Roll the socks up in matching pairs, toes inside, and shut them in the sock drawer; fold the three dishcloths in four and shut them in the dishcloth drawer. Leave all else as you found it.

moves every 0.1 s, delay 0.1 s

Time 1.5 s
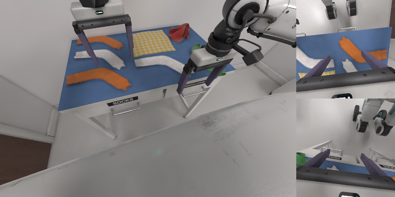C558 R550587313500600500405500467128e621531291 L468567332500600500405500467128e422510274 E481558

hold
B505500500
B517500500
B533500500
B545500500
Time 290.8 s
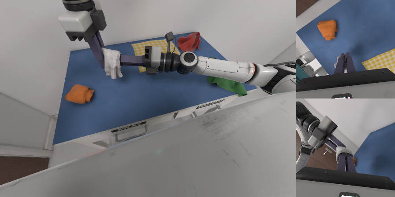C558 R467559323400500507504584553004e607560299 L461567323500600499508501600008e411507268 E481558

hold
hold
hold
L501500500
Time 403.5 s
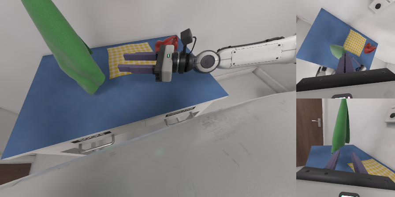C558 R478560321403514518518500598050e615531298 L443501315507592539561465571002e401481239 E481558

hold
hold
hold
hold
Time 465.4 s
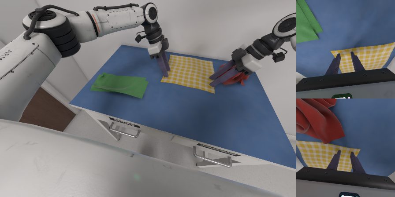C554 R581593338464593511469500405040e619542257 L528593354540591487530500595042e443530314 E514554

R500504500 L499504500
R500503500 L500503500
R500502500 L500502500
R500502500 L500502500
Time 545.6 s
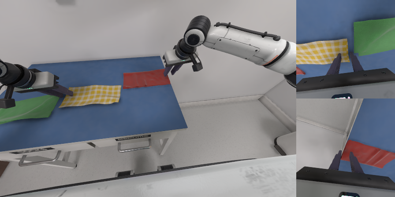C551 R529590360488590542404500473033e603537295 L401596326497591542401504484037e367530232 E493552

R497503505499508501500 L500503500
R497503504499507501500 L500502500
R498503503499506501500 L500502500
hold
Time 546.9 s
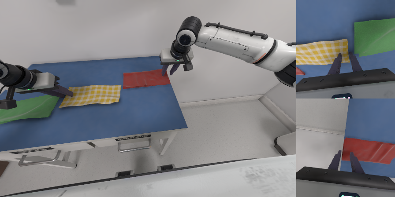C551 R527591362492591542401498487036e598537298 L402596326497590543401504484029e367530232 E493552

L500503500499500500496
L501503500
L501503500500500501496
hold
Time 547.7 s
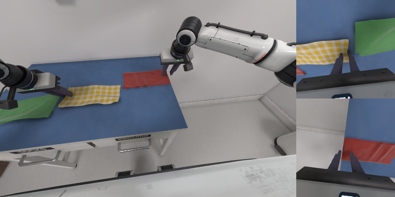C551 R527591362492591542401498487036e598537298 L402596326497590543401504484019e367530232 E493552

L501503500
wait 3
L502503500500500500496
L503503500
L504503500499500499496
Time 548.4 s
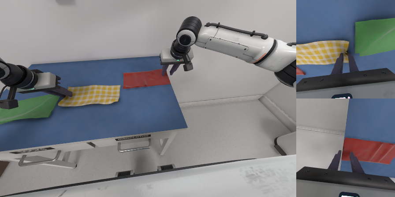C551 R527591362492591542401498487036e598537298 L402596326496590543401504484019e367530233 E493552

L504503500499501499505
L505503500500501499505
L505503500
L505503500499500499505e501496503
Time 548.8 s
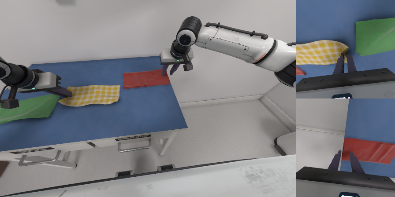C551 R527591362492591542401498487036e598537298 L403596326496590543401503484011e368530233 E493552

hold
R500501500 L503503500499500500505
hold
L502503500500500499505
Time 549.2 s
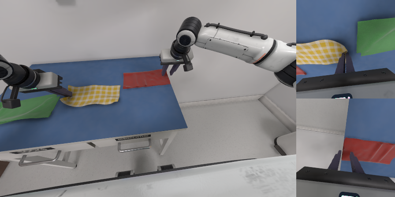C551 R527591362492591542401498487036e598537298 L404596327496591542401503484004e368529234 E493552

hold
L502503499500501499505
hold
hold
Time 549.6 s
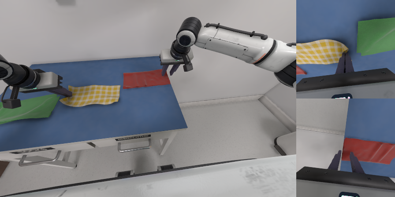C551 R527592362492591542401498487036e598537298 L404596327496590543401504484002e368529234 E493552

L502501499
L502498499
L503495500
L503492501
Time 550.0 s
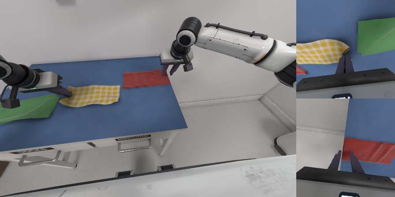C551 R527592362492591542401498487036e598537298 L405595326497590542401504485002e368529233 E493552

L503489501
L504487500
L505486500
L506486501
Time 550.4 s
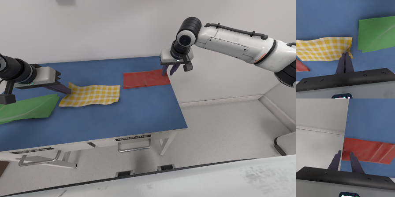C551 R527591362492591542401498487036e598537298 L406590326497590543401504485002e368528234 E493552

L505487501
L504490500
L502495500
hold
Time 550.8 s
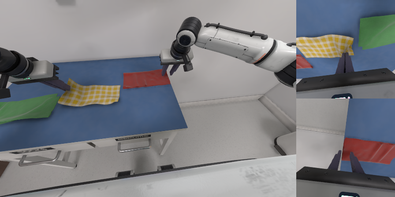C551 R527591362492591542401498487036e598537298 L408585327497590543401504485002e369527235 E493552

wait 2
L500500500
L500501500
L499504500
L498508500
L497510500
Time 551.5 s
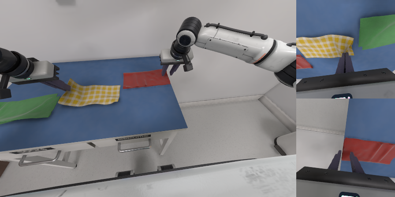C551 R527592362492591542401498487036e598537298 L408586327497591542401504485002e369527236 E493552

L496510500
L496510499
L497511499
L498511500
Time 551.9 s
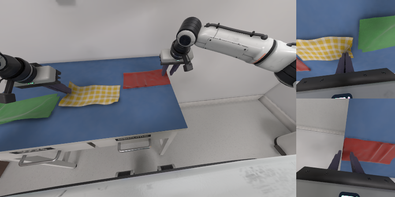C551 R527592362492591542401498487036e598537298 L407590327497591542401504485002e368528235 E493552

L498509500
L497507500
L498506500500500500510
L499503500500500500506
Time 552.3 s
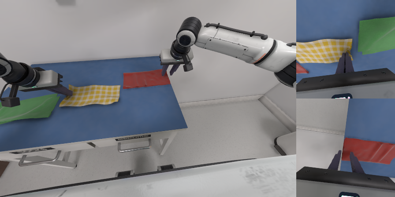C551 R527592362492591542401498487036e598537298 L405595327497591542401504485002e368530234 E493552

L499500500
hold
hold
hold
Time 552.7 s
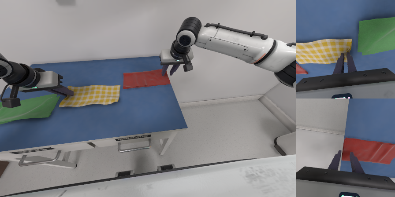C551 R527592362492591542401498487036e598537298 L405595327497591542401504485006e368530234 E493552

L500500500500500500508
hold
hold
hold
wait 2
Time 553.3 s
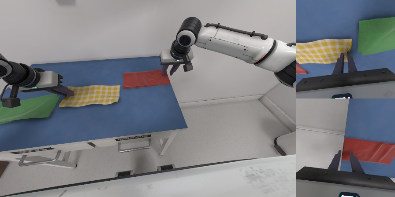C551 R527592362492591542401498487036e598537298 L405595327497591542401504485014e368530234 E493552

L500500500500500500506
L499500500
L498500499
L496500499
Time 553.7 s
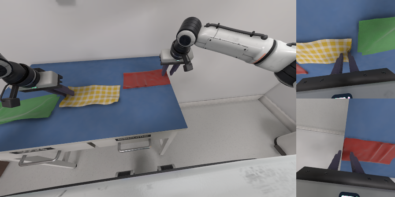C551 R527592362492591542401498487036e598537298 L405595326497591542401504485020e368530234 E493552

L493500499
L490501498
L488501498
L487500498
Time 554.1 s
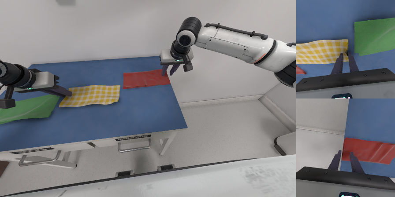C551 R527592362492591542401498487036e598537298 L402595326497591542401504485020e367530232 E493552

L488500498
L491501498
L494499499
L497494500
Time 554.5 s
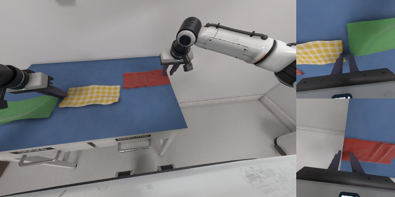C551 R527592362492591542401498487036e598537298 L397595325497590542401504485020e367531229 E493552

L499488501
L500484501e501492501
L502483503500500500497
L507486506
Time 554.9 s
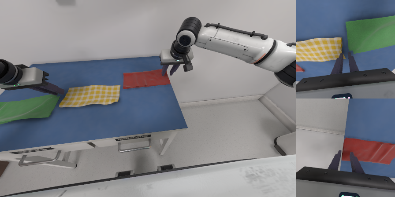C551 R527592362492591542401498487036e598537298 L396590325497590543401504485020e367530228 E493552

L514489509500500501500
L523489514502500502495
L531489518503500502500
L537491520503500501500
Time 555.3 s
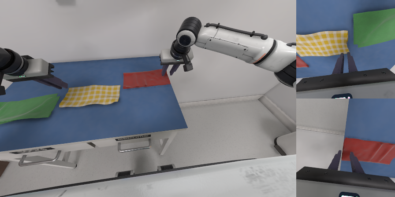C551 R527591362492591542401498487036e598537298 L402585329496590544401503485015e368526234 E493552

L539491522503501501496
L538492521503501502500
L534493519503501502500e518488529
L528494516
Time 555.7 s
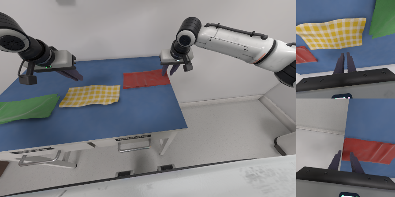C551 R527591362492591542401498487036e598537298 L421581340494588548401501486011e375522249 E493552

L519495511502500500500
L510498505
L502500501501501500503
L500500500
